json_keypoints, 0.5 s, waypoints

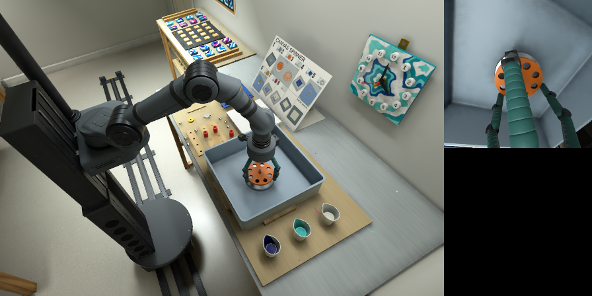R 542 -294 875, 0 0 -100, -43 -90 0, 110. Base. Camera 228 -768 1737, 21 60 -77, 90 -43 -9
{"arm": {"points": [542.2, -294.1, 995.3, 570.3, -235.1, 875.4, 514.7, -353.0, 875.2]}, "base": [0.0, 0.0, 0.000]}

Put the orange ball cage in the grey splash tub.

{"arm": {"points": [541.9, -294.7, 979.1, 567.8, -238.2, 859.2, 515.7, -350.6, 859.0]}}
